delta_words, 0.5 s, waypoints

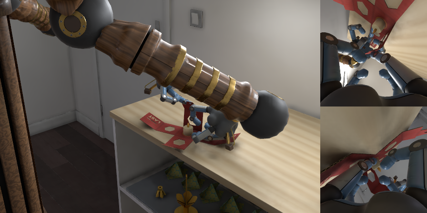R 120 711 1286, -67 63 39, -55 -78 31, 14, tips 0 1 178, 34 0 132, 0 34 132, -34 0 132. L 102 617 1363, 53 58 -62, -38 81 45, 14, tips 0 0 178, 34 0 132, 0 -34 132, -34 0 132. Base. Camera 725, -1 42 91, 100 2 0

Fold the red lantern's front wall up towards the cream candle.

R down 1 tipaway 0 open 7t500493503i500500500m500500501r500500500 L left 2 near 4 tipaway 0 close 1t500500501i500500500m500500500r500500500 B500500500
